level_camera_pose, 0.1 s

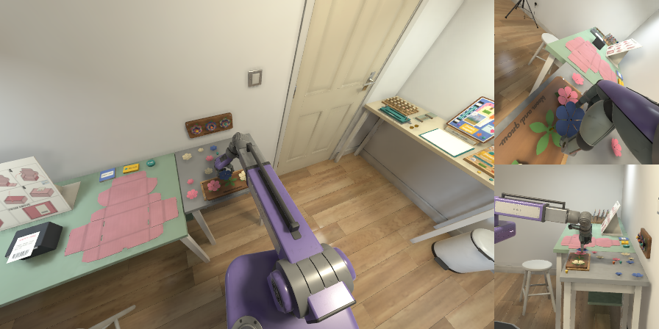R -128 737 535, 0 100 0, -93 0 -37, 37, tips 15 4 122, 15 77 123, 7 36 84, -8 31 76, -18 32 69. Base. Camera 816, 0 77 64, 100 0 0
R468684384500600500407500463037t500500500i500500500m500500500r500500500l500500500 B500500500

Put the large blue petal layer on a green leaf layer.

R469685384500600500407500463036t500501500i500498500m500500501r500501499l501500500
